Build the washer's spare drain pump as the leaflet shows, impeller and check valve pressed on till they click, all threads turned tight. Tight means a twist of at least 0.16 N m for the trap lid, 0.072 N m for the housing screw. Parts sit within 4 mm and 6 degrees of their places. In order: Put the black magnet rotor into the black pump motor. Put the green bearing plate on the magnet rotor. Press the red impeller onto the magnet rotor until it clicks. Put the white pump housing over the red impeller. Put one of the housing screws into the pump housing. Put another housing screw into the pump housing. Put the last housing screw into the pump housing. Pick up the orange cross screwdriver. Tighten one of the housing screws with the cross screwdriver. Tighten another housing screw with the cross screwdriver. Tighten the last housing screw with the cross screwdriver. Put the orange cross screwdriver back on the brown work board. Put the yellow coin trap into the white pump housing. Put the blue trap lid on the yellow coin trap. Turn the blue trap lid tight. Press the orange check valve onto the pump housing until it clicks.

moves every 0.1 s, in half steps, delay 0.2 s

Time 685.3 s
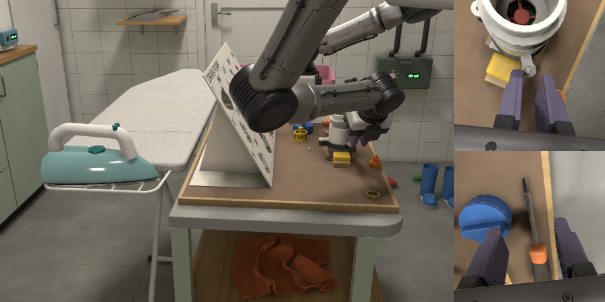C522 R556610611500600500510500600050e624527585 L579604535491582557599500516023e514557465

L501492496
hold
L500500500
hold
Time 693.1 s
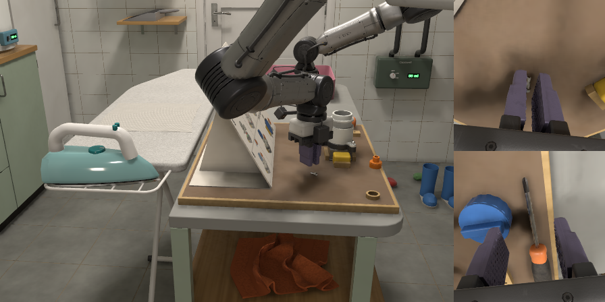C522 R556610611500600500510500600050e624527585 L548617525501600497590501544012e500549464

L501492492480574498500e495470547
L501492492479576500500e501468551
L502490494480576502500e505472550
L499492491481576507500e510474547
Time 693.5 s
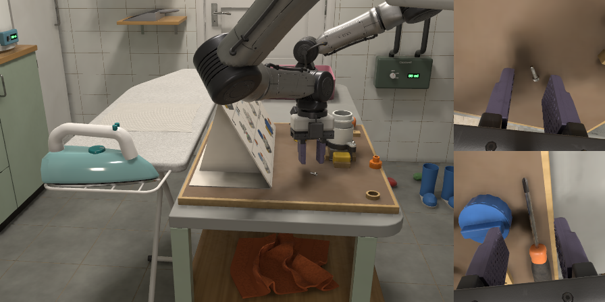C522 R556610611500600500510500600050e624527585 L548615523498599484600501493032e499543473

L499492491482576509500
L497490495484576512500
R500500500 L497490497485576514500
L499490497487576515500
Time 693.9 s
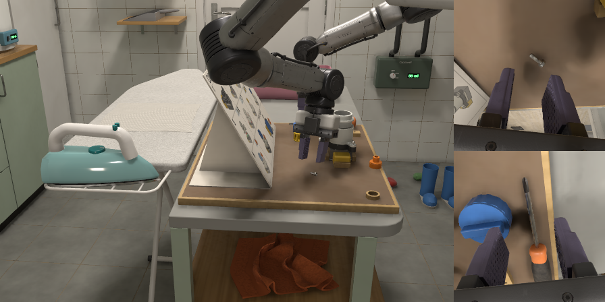C522 R556610612500600500510500600050e624527585 L548613522481595476580501440032e502538483

L499490497489576515500
L498490499492576518500e516470541
L497490501496574520500e516468541
L499490504498574518500e514468536
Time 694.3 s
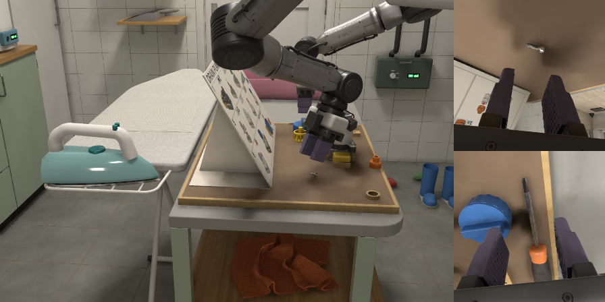C522 R556610612500600500510500600050e624527585 L548611521458590485534500406032e505532491

L501490503500576519500e512470533
L501490503504576520500e505484516
L503490503507574519500e493500496
L505492504507574517500e481516475
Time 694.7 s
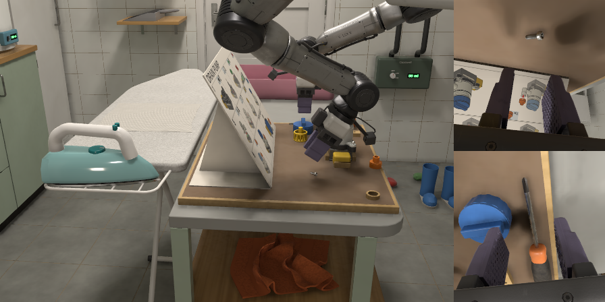C522 R556610611500600500510500600050e624527585 L548609522445582514477501403032e507527498

L507494504510572516500e470522461
L506500502511564512500e470522457
L506506502510550509500e474520462
L504512501506530506500e486518472
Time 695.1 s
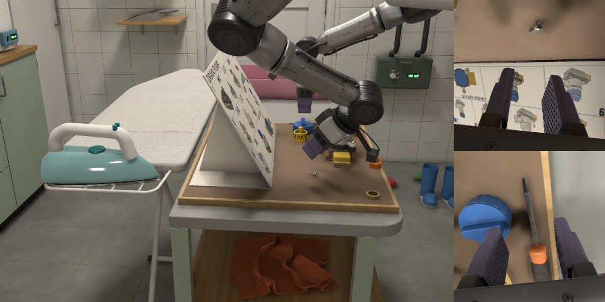C522 R556610612500600500510500600050e624527585 L549607522452573548430500429032e502530491

L504514501504514501500e494516479
L501510503e497508489
L499504502500502500500e499504496
hold
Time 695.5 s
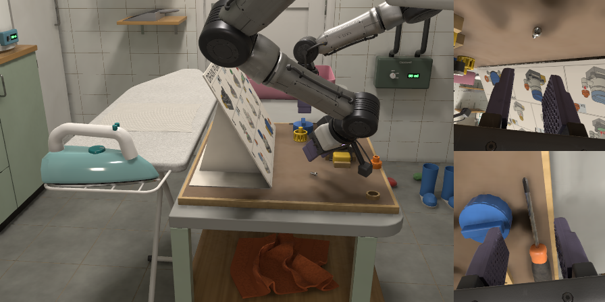C522 R556610612500600500510500600050e624527585 L550610523460570559417500444032e500534486

hold
L501508498500500500485
L501516498e501518484
L502528501e503530470
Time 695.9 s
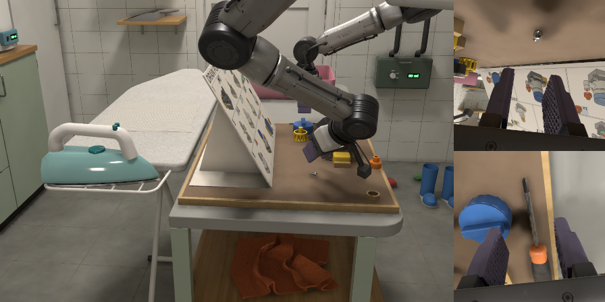C522 R556610611500600500510500600050e624527585 L550610523460570560417500445032e500534486

L500536500e505536464
L503534499e507530471
L503528499501502498500e505524477
L500520500e502518480
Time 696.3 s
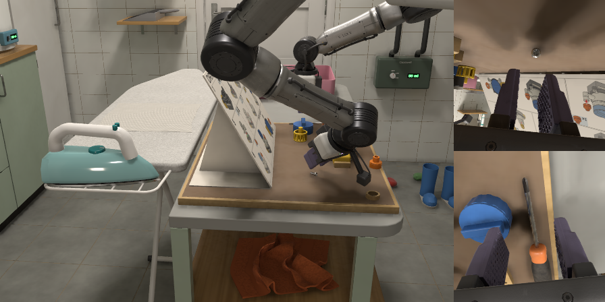C522 R556610612500600500510500600050e624527585 L550617523460570560417500445017e502541480

L498512499500500500500e502514482
L500504500e501508490
hold
hold
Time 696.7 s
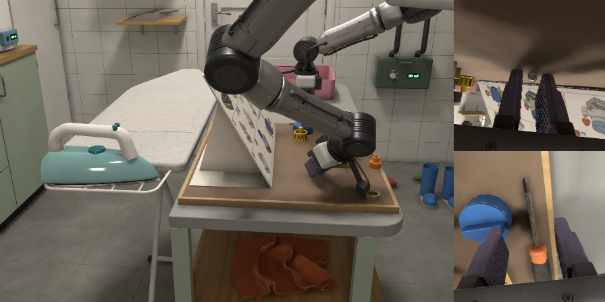C522 R556610612500600500510500600050e624527585 L550620523461570560416500445017e502544476

L500502500500500500483
hold
hold
L501502498
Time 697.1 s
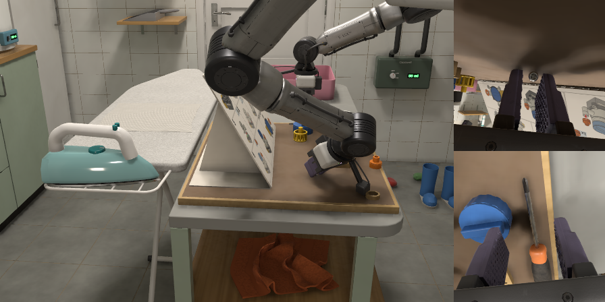C522 R556610612500600500510500600050e624527585 L550620523461570560416500445017e502544476

hold
hold
hold
hold
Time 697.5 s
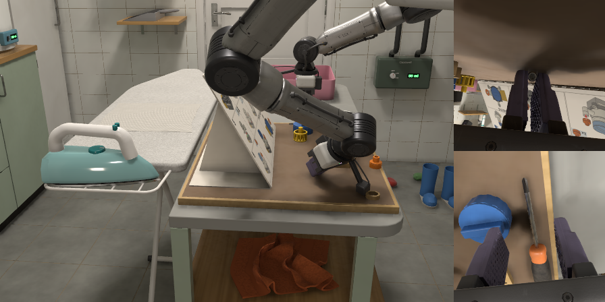C522 R556610612500600500510500600050e624527585 L550620523461569560416500445008e502544476

L501492498e496500494
L500482500496498499500e491502489
L500472506492488493500e488502484
L498470512483478486500e492498491
L500476519474464477500
L500484525468454469500
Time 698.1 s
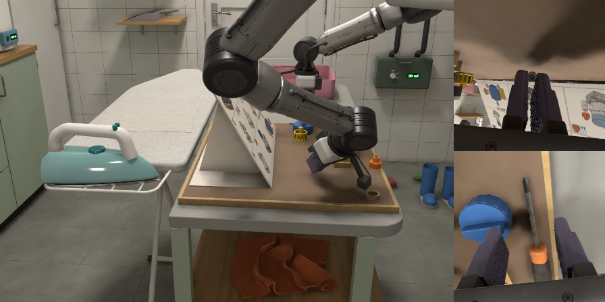C522 R556610611500600500510500600050e624527585 L550616524460574555420501440008e500544474

L503488528466448462500
L503490528470446457500
L507490530475446452500
L509488532478446451500
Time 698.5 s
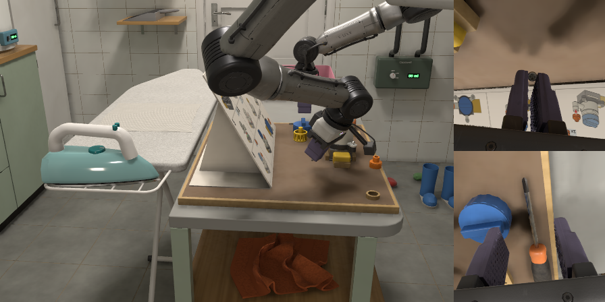C522 R556610612500600500510500600050e624527585 L550612529468592522445501416008e501544475

L510486535483446448500
L509486537489446448500
L509486537494444446500
L511484539501446446500
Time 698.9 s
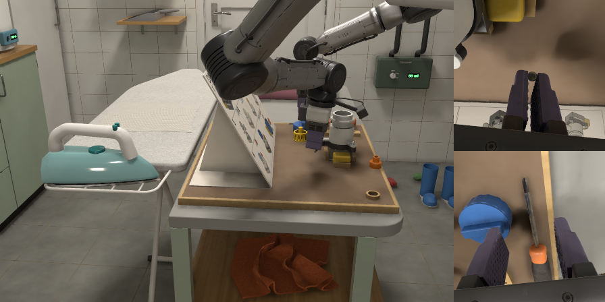C522 R556610612500600500510500600050e624527585 L552609536501600501484501401008e503546472

L510484541506446447500
L510486541510448451500
L512494535511458459500
L515502526510468470500
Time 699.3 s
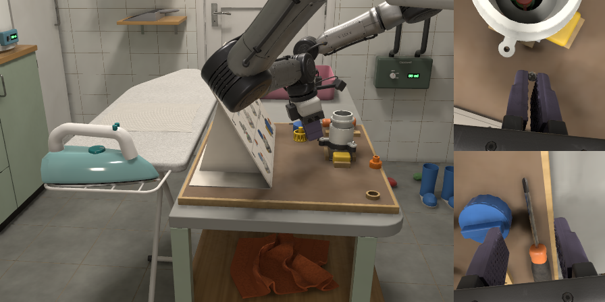C522 R556610612500600500510500600050e624527585 L554606545538592511525501403008e504551465

L517508514507480483500
L513512504
L508508502501498498500
hold
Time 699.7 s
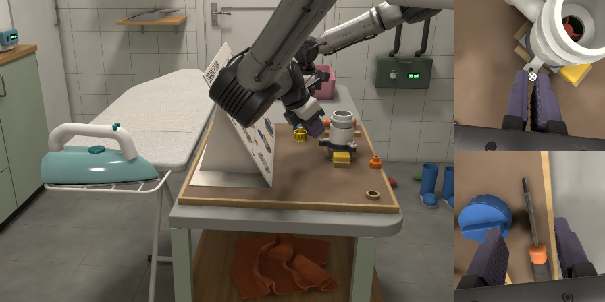C522 R556610611500600500510500600050e624527585 L557607550551582525545500411008e508555462

hold
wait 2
L500502500
L498506499
L500510500
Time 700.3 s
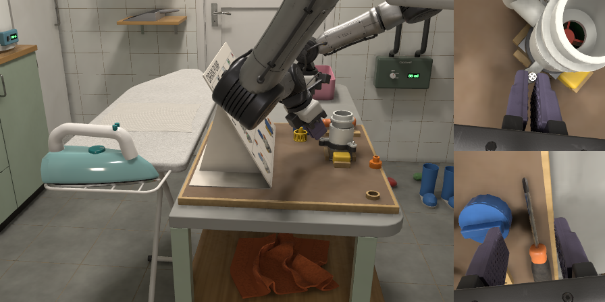C522 R556610612500600500510500600050e624527585 L557607550551582525545499411008e508555462

L500512500
L500510500
L500510500
hold
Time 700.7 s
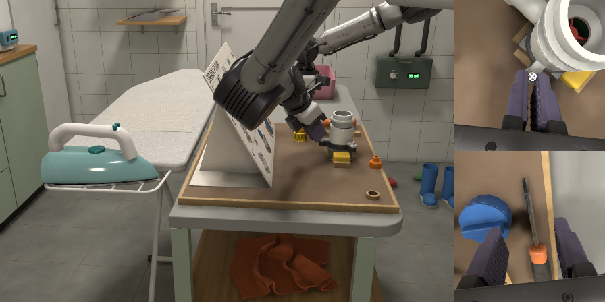C522 R556610612500600500510500600050e624527585 L557610550551582525545499411008e509556462

L500500500
hold
hold
hold
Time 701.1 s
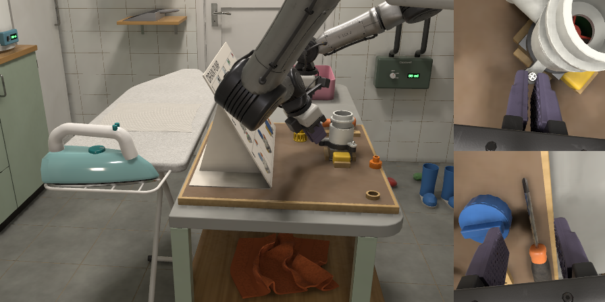C522 R556610612500600500510500600050e624527585 L557610550552582525545499411008e509556462

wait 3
L500502500
L500504500
hold
hold
L500502500
L499500502
hold
hold
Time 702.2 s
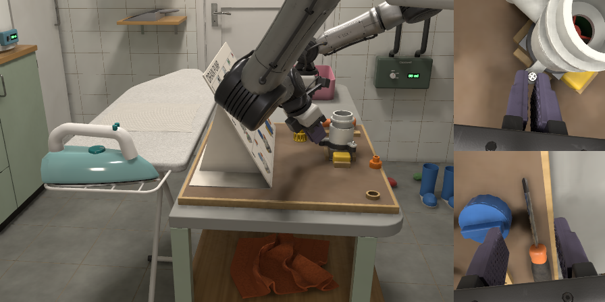C522 R556610612500600500510500600050e624527585 L557610550552582525545499411008e509556462

L500502500
hold
L502502501
hold
hold
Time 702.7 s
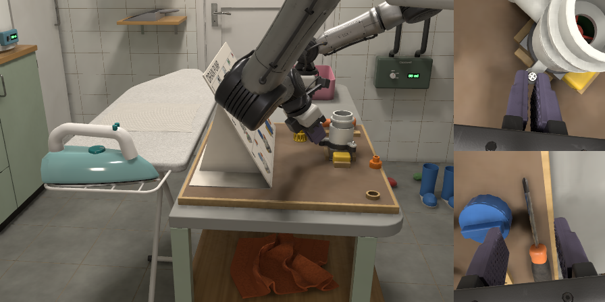C522 R556610611500600500510500600050e624527585 L557610550551582525545499411008e510556462

hold
L500500500500500500510
L500500500500500500509
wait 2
L504504501
L502500501500500500494
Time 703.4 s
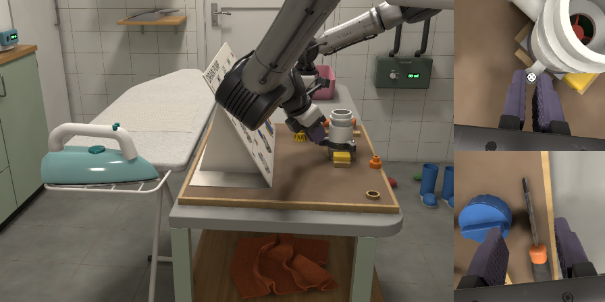C522 R556610612500600500510500600050e624527585 L557610550551582526545500411018e509556462

hold
L498500499
hold
L500498500500500500504
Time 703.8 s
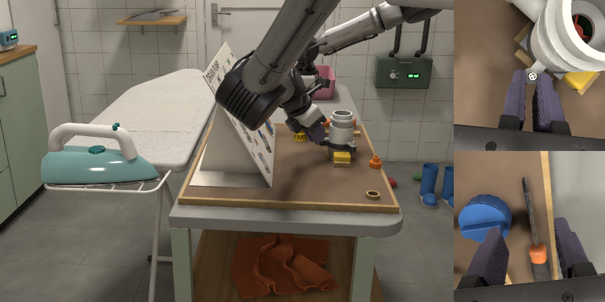C522 R556610611500600500510500600050e624527585 L557610550551582526545500411012e510556462

L498492499
L494484498500500500520
L488470498
L486460498
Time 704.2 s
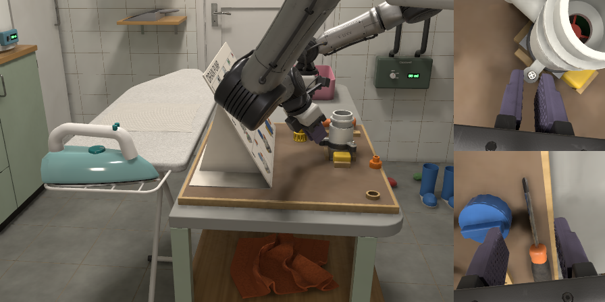C522 R556610612500600500510500600050e624527585 L557609550551582526545500411024e509556462

L485462500
L490472499
L494484500
hold
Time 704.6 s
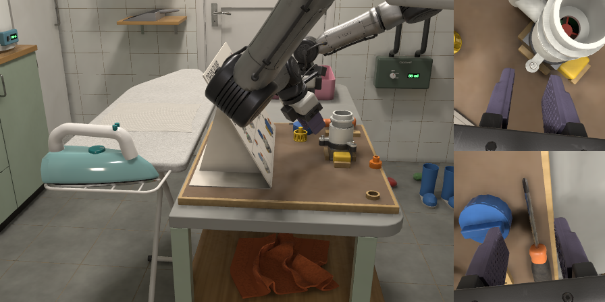C522 R556610612500600500510500600050e624527585 L554601550551582526545500411032e505554461

hold
R502500501500500500468
R511502499
R521504498
R530510497500502500500
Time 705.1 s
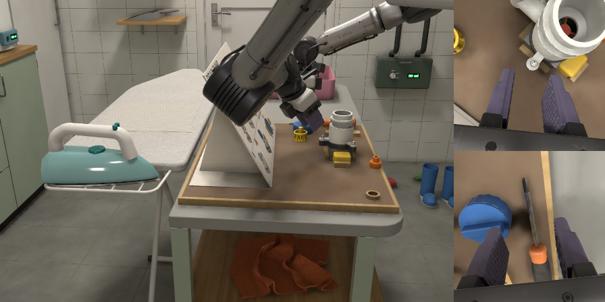C522 R556610612500600500510500600050e625527585 L554600550551582526545500411032e504553461

R530518497
R524530497
R511536497
R503538499
